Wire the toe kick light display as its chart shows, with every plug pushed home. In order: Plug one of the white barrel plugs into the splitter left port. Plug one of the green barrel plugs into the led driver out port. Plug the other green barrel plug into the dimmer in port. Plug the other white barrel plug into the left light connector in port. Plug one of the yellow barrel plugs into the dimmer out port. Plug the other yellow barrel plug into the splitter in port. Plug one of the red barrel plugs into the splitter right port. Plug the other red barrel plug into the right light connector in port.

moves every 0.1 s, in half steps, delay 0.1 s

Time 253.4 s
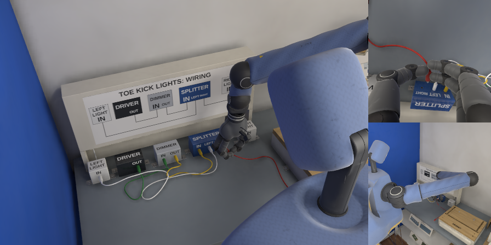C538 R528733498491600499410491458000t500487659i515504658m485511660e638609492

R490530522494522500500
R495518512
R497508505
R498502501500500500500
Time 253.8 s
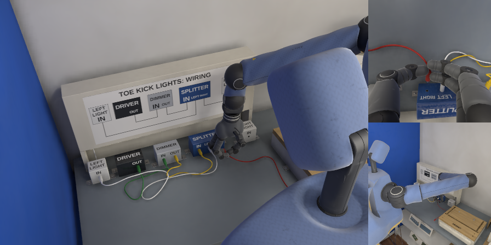C538 R527738501491599497406490468000t500487659i515504658m485511660e636613493

hold
hold
hold
R497498509504496501500
R494500521509492502500
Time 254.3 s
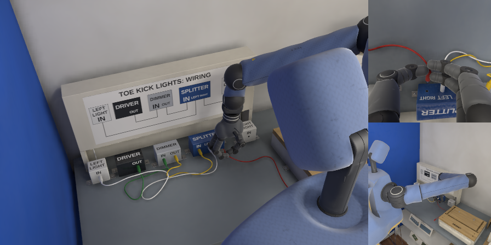C538 R527739502491599497406490467000t500487659i515504658m485511660e635613494

R490502524507494502500
R492502521
R493502517
R493502512500500500500
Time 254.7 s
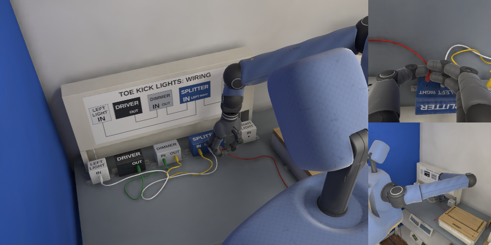C538 R525740507490599500407490464000t500487659i515504658m485511660e634614494

R495502510
R496502507
R496500507
R495498512e494500502
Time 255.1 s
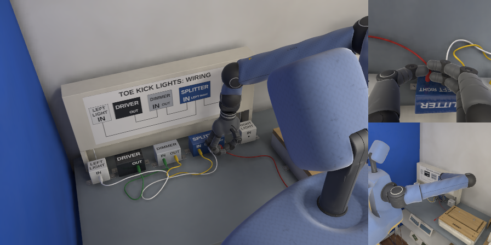C538 R524741510490599499407490464000t500487659i515503658m485511660e633615494

R494498516e492500502
R491498519e492502502
R491498519e494502502
R493496517
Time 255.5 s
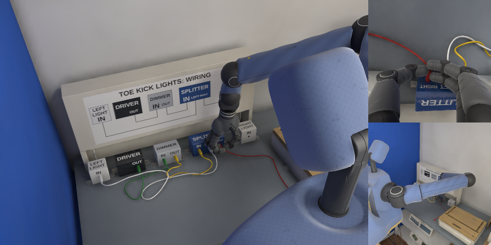C538 R524741512490599499407490463000t500487659i515503658m485511660e631614495

R493496517
hold
hold
R497496505
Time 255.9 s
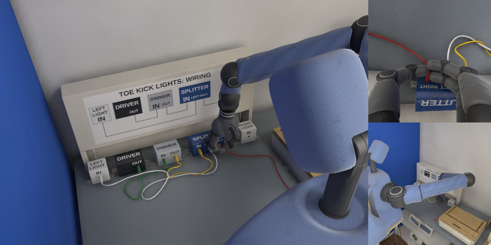C538 R524741512490599500407490463000t500487659i515503658m485511660e631614495

R501496496
R500496494
hold
hold
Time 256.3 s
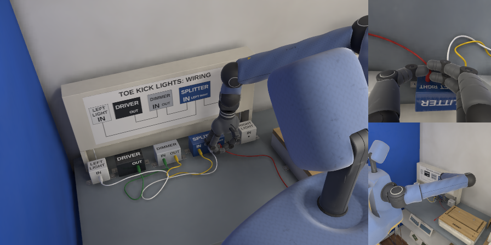C538 R524741511490599500407490464000t500487659i515503658m485511660e632614495

R499496498t500515490i500494496m500486493
Rt500505494i500504499m500496496
R498496501t500494499i500515501m500507499
R500496500t500489501i500518502m500511500
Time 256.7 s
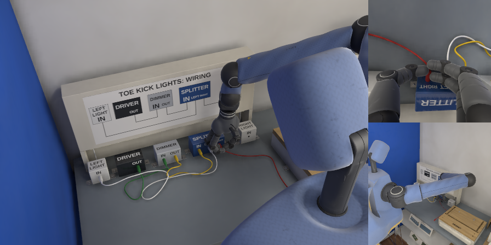C538 R524741511490599500407490464000t500486659i515506658m485511660e632614495

Rt500488502i500516503m500512501
R501494498t500493500i500508501m500507501
R501486496t500498499m500502500
R500478494t500501499
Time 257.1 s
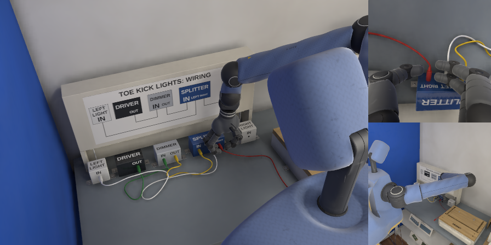C538 R524740512490599500407490464025t500475659i515522660m485523660e633614494

R501466489
R506456479500498500500
R519450459504492501500e531470486
R534450438511486501500
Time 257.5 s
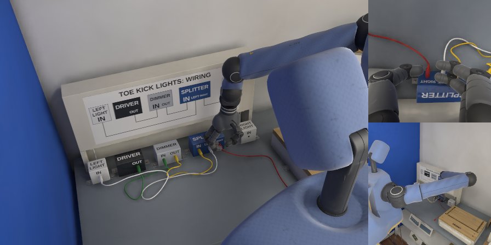C538 R526733508489599500408490462024t500476659i515523660m485522660e637609492

R550464429523474499500
R564484429535464498500
R570494433538458495500e558490477
R572498439535454492500i500499500e548492477
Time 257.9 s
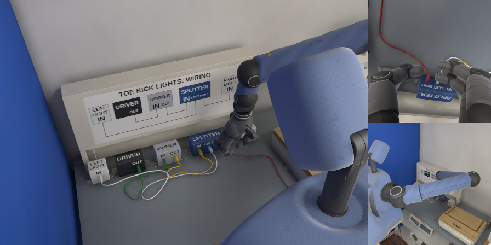C538 R538727494487598518419500442024t500476659i515523660m485522660e650604487

R572500441521448485500e548496477
R570498441506446477500e551502481
R571498443495444476500e553504476
R571498443487444477500e560504472
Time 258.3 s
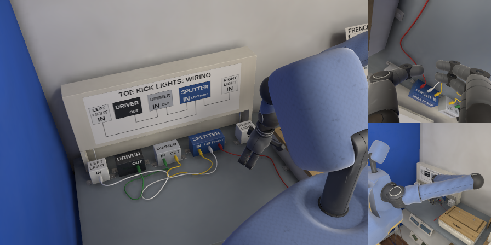C538 R554727482489596526449518416023t500476659i515522660m485522660e661603482

R573496443481444479500e561506467
R571498445477446480500e559506468
R571504445476450484500
R569514444478454488500
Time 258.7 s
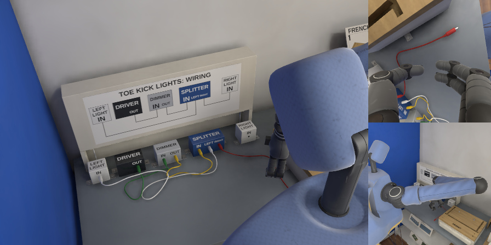C538 R569727471495599513487512402023t500476659i515522660m485522660e671604477

R558522451485464492500
R541528463493476496500
R526526476498486499500
R516518483498492499500e520514490
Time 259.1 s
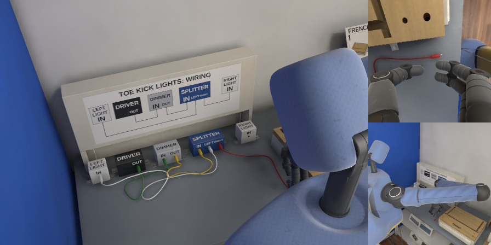C538 R582733460499600501517501401023t500476659i515522660m485522660e683611471

R507508489
R501502496
hold
R499498498
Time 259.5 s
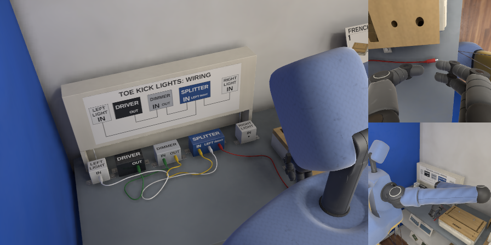C538 R584735458500600500519500402023t500476659i515522660m485522660e684611470

hold
hold
R499494496500510500500
R500490494500522500500
R500488494499536498500
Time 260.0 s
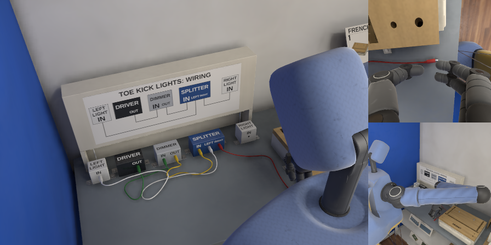C538 R584735458500600500513500401023t500476659i515522660m485522660e684612470

R499486496499550498500
R499486496499560498500e510494493
R501486496499564498500e506492492
R501486496497566497500e508496493
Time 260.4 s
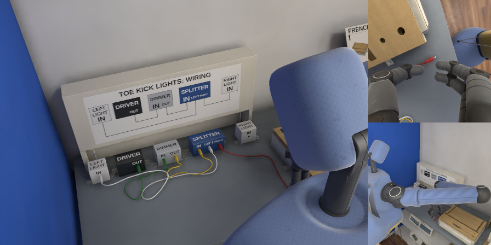C538 R584732458500600500479500402023t500476659i515522660m485522660e684610470

R501486496497566497500e508500493
R500486494499566496500e511498495
R500488494499564496500e509500495
R500494494499566496500e505502496
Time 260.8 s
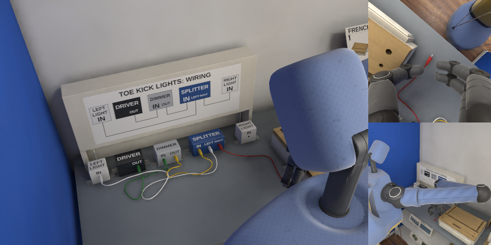C538 R585730457501600498429499429023t500476659i515522660m485522660e684609469

R500500494499566496500
R501504496499566496500
R501508496499566496500e508508498
R503510495499566496500t500497501e503506497
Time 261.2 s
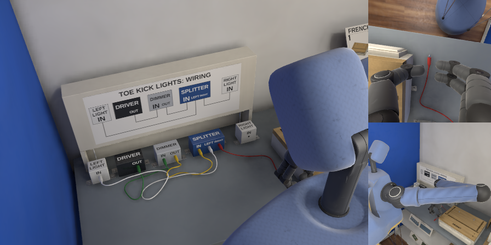C538 R585730456502600496406501466021t500479658i515522660m485522660e684609470

R503510497499566496500e507510496
R501510498499566496500t500496501e513514496
R499510498501566496500t500497501e508514498
R499508496501566496500t500500501e508510498
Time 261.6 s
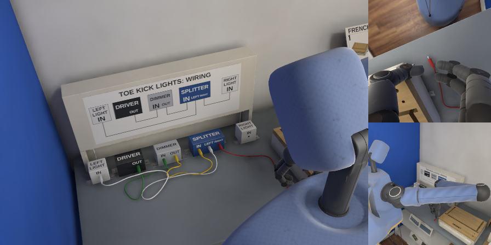C538 R585732456503600494402504517023t500476658i515522660m485522660e682609471

R497506497501566496500t500501500e506510498
R498508499500566494500
R499512498500566494500
R499512498500566494500e504510499
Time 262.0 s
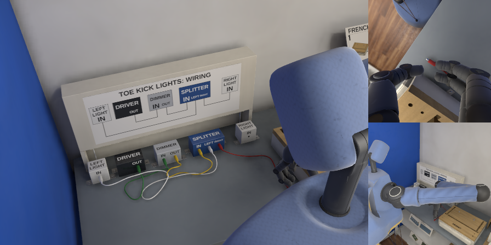C538 R585735456504600493427508568023t500476659i515522660m485522660e681612472

R501516498500562494500e500508500
R499532498501538496500
R499546496501516498500
R499540498
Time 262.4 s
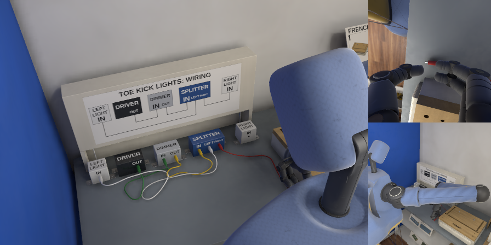C538 R585741456505599491457510590023t500476659i515522660m485522660e679615474

R499526498
R499516496
R499508496501500502500
R493502496
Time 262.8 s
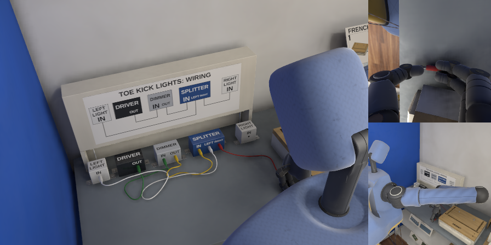C538 R585747456505599491458510590023t500476659i515522660m485522660e678618475

R488498493
R481498491e480496510
R478498488e477494513
R477496486
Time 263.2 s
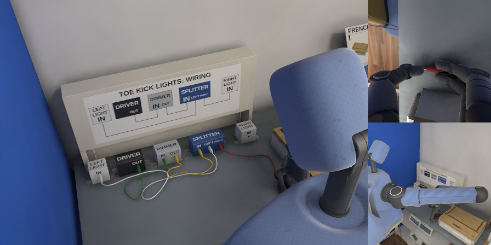C538 R582748455504600491458510590023t500476659i515522660m485522660e673617478

R480496487
R485490492
R493482496
R497476497
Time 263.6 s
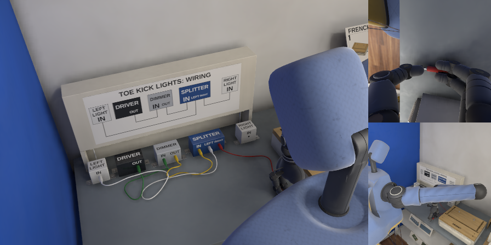C538 R579747453504600491458510590023t500476659i515522660m485522660e670615480

R499472498502500501500
R501460502509500503500
R502450506514500506500e532478474
R502460506512500505500
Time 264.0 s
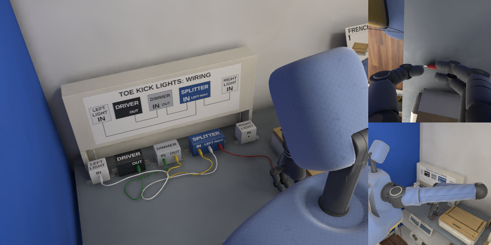C538 R579739454502600496458504591023t500476659i515522660m485522660e675611477

R501478504
R499488502502500499500
R498492501
hold
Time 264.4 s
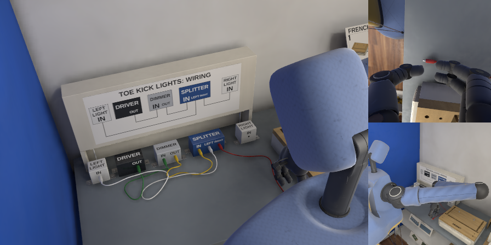C538 R579735455500600500458500591023t500476659i515522660m485522660e676610475

hold
R499498498500490500500
R500500500500478500500
R499500502500462500500
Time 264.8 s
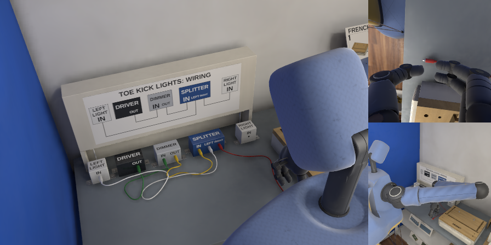C538 R579735455500600500453500588023t500476659i515522660m485522660e676610475

R497500503500450500500e508504498
R498500501502440499500
R498500501502434499500e506502498
R498500501500432500500
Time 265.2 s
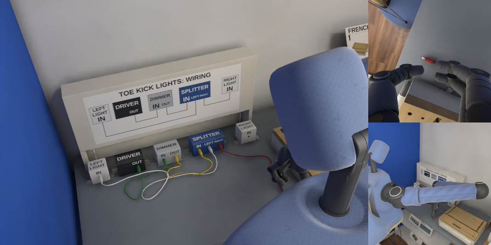C538 R579736456501600501422500562023t500476659i515522660m485522660e675610476

R498500501500432500500
R498500501499432498500e504502501
R498500501499432498500
R498500501500432500500e503502497
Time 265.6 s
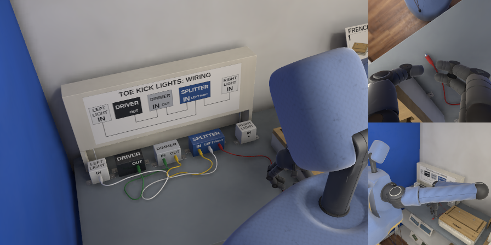C538 R579736457501600501401501514023t500476659i515522660m485522660e674610476

R498500501500432500500
R498500501499432498500
R499500498499432498500e502504499
R498500499500432500500
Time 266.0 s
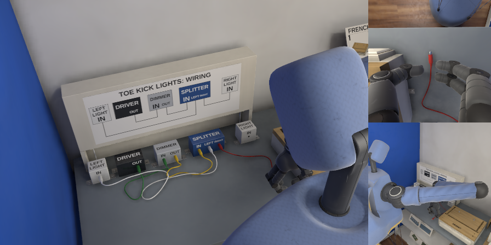C538 R579737458502600501408502462023t500476659i515522660m485522660e674610477

R498500501500432500500e503502497
R500500500499432498500
R498500499499432498500
R498502499499432498500e506504500
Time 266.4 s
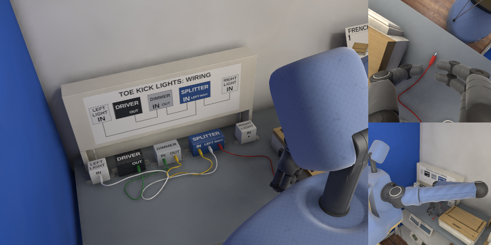C538 R578737458502600501440503420023t500476659i515522660m485522660e673610478

R500502500499432498500
R498500501498432499500
R498500499498432499500e506502498
R499500498499432498500
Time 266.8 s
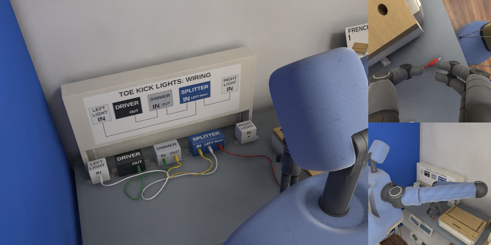C538 R578738458503600501489501401023t500476659i515522660m485522660e672610478

R498500499499432498500
R498500499498432499500e506502498
R500500500498432499500
R500500500498432499500
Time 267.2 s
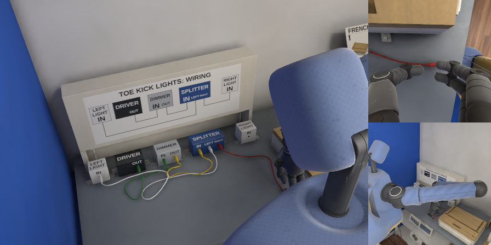C538 R578739459504600502541500409023t500476659i515522660m485522660e670610479

R498502499498432499500e502502499
R498502499498432501500
R498500499498432499500
R499500498498432499500e504502499
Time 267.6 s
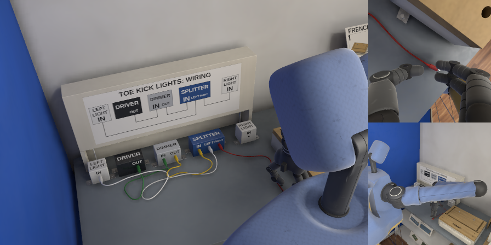C538 R578740459504600502577498436023t500476659i515522660m485522660e670610479

R498500499498432499500
R499502498498432499500
R499504498498432499500e504504499
R499502498498432499500
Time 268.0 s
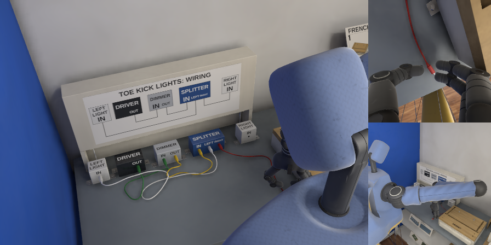C538 R578740459505600502599496485023t500476659i515522660m485522660e669611480

R499504498499436498500
R499512498499450498500i500501501
R499520498498466499500
R499522498498484501500i500501500e502514499
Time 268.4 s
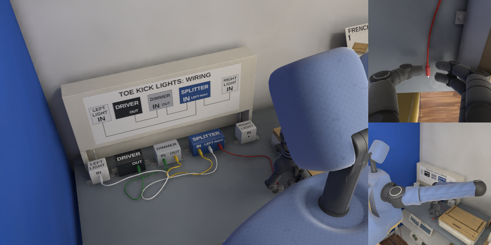C538 R578742459506600503595494531023t500476659i515521660m485522660e667612481

R499520498
R499512498
R499504498
R499500496
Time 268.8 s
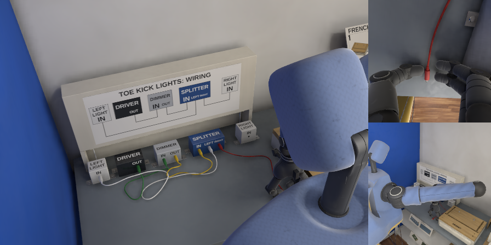C538 R578747459505600502592494538023t500476659i515522660m485522660e666614482

hold
hold
hold
R494500495t500505500i500495500m500495500
R492502494
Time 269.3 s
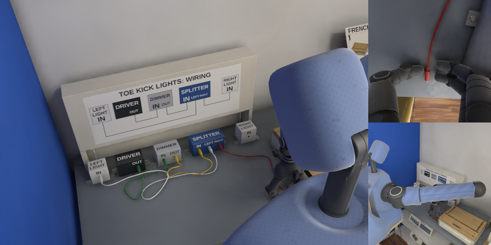C538 R578748459505600502592494538023t500476659i515522660m485522660e666614482

R494502495i500495500m500495500
Rt500503500i500495500m500495500
Rt500503500i500495500m500495500
Rt500503500i500495500m500495500
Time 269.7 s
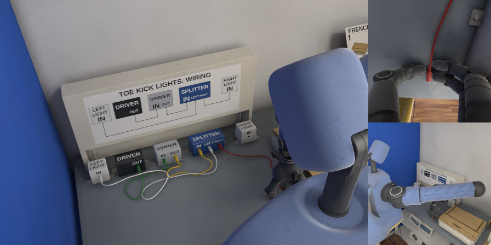C538 R577748459505600502592494538013t500481659i515517660m485516660e665615483

Rt500504500i500495500m500495500
Rt500501500i500495500m500495500
Rt500499500i500495500m500501500
Ri500495500
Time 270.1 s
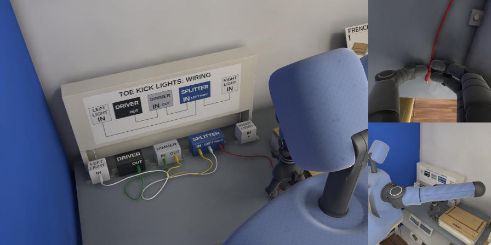C538 R577748459505600502592494538005t500484659i515511660m485512661e665615482

Ri500494500
Ri500494500
Rt500503499i500498499m500497499
Rt500508496i500496496m500494497
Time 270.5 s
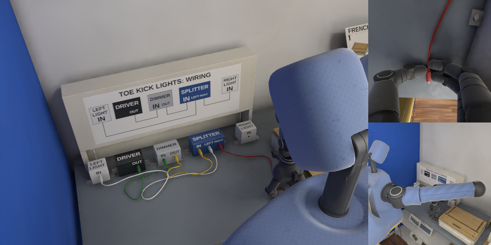C538 R577748459505600502592494538005t500483659i515506661m485514660e665615482

R498494499t500509496i500496496m500492497
R498490499t500508496
R499482496t500508496i500495497
R499470496500502500500m500492496
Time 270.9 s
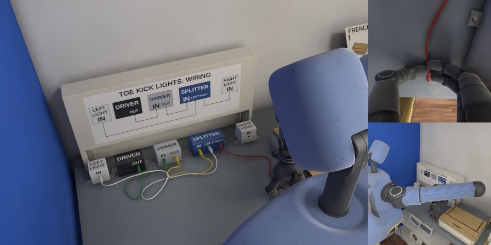C538 R577747459505600502592494538001t500485658i515505659m485512660e665614482

R499454498502514499500
R498444501502530501500
R493442506503548503500t500509496i500494497m500491496e527470479
R490444516504558505500t500510494i500493496m500490495e525468478
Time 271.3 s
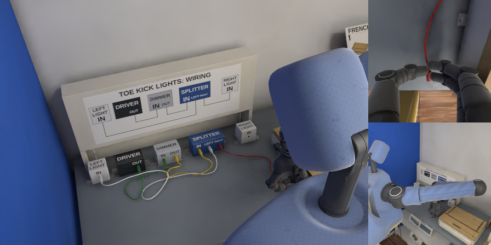C538 R577739459505600503596495526000t500486658i515505659m485512660e668610480

R486452523504562507500t500512493i500492495m500489494
R485464527507564508500t500513492i500490494m500487493
R484476530509562508500t500515491i500489494m500486493
R483484532511562509500t500516490i500489493m500485492e513498494
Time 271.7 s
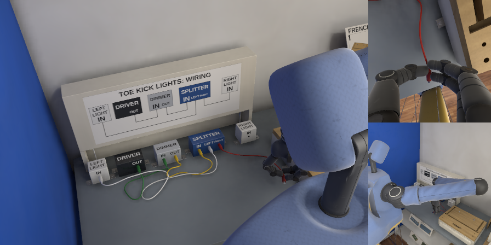C538 R574728465500600506596502474000t500486658i515504659m485512660e673604476

R481490533512562511500i500489493e509500495
R482494530510562512500m500485492e508506498
R484496530510562512500i500488493e504508501
R483496532510562514500e502508501
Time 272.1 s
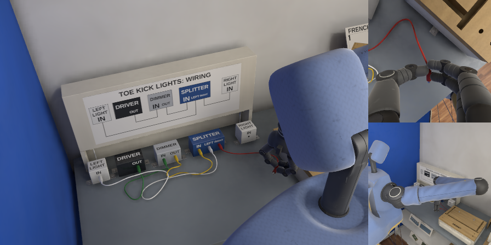C538 R570726473496599514573513432000t500486659i515504659m485512661e672604476

R483498532508562514500e502508501
R484498530506560515500e501508502
R483498528505560517500e500510500
R481498529505560517500e501510502
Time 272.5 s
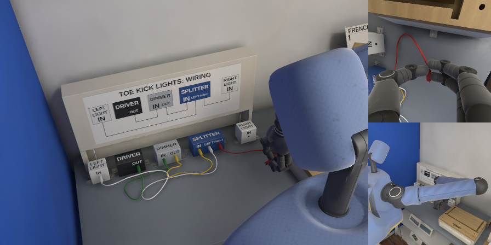C538 R567726481494597522532523408000t500486659i515503659m485512661e671604477

R482498530505562517500e499510504
R483496532504562520500e501512502
R483496532501560518500e499506502
R483498534494560516500
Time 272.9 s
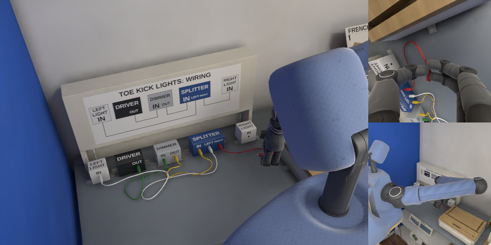C538 R563726487492596527488526404000t500486659i515503659m485512661e669605478

R481498535487560512500
R484502536482558510500
R485506540479558506500e483506511
R485510542476558505500e475506514
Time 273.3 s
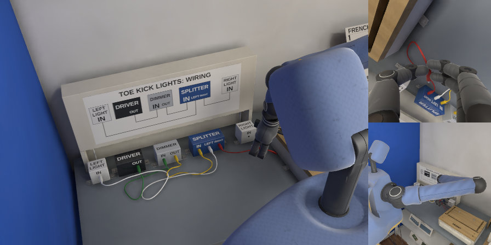C538 R559728497494598520439513421000t500486659i515503659m485512661e664606481

R487518541475558501500e470512517
R492524542477556499500e470522519
R495528539485550498500e474522516
R497530532491540498500
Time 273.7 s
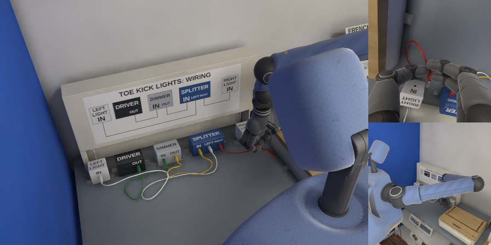C538 R557732506499600503411501454000t500486659i515503659m485512661e657609485

R501526523496522499500
R503518516500508500500
R502508506
R498500501
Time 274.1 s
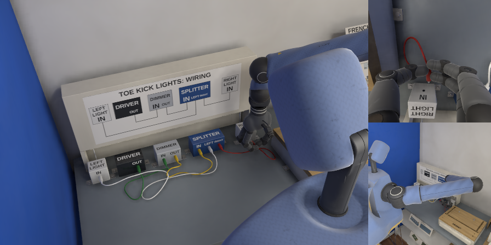C538 R557738511500600500405500468000t500486659i515503659m485512661e655612487

hold
hold
hold
R503500518498502499500
